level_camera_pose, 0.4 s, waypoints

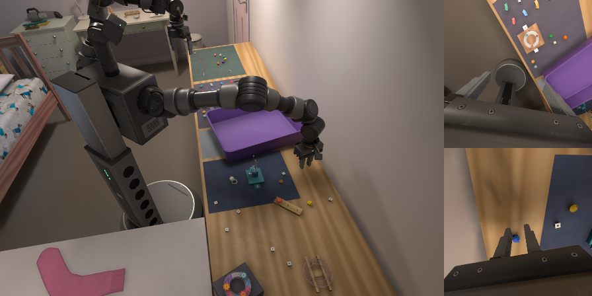R 296 877 788, 0 100 0, -93 0 -38, 26. L -255 558 1348, 0 100 0, 81 0 -59, 110. Base. Camera 926, -6 69 72, 100 8 0
R574719447500600500407500462026 L436639587500600500581500441110 B500500500

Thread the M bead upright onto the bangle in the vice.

R564711446500600500407500463026 B499500500
